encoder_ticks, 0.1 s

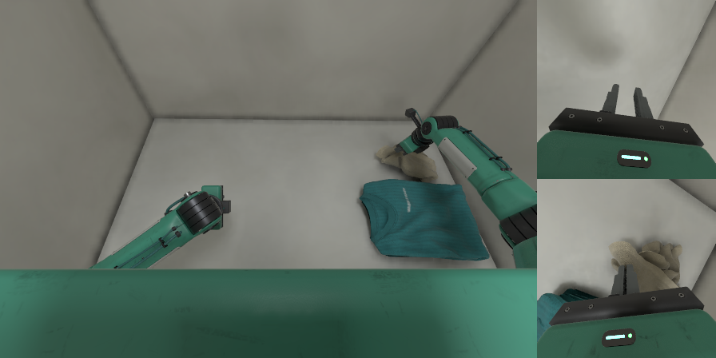R joints 41 46 -44 60 59 -57 -32, 713 -516 936, 38 3 -92, 54 -82 20, 3. L joints 9 32 -47 130 3 -93 145, 437 145 1011, 53 1 -85, 85 0 53, 28. Torso joints 861. Base. Head 0 57. Camera 124 -1 1638, 54 0 -84, 0 -100 0
2510,2568,1547,2732,2722,1403,1687,3,2156,2407,1509,3532,2076,993,3698,28,861,0,0,2048,2047,2700

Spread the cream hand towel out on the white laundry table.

2504,2603,1562,2805,2737,1385,1688,3,2155,2407,1508,3532,2076,993,3698,28,861,0,0,2048,2046,2700
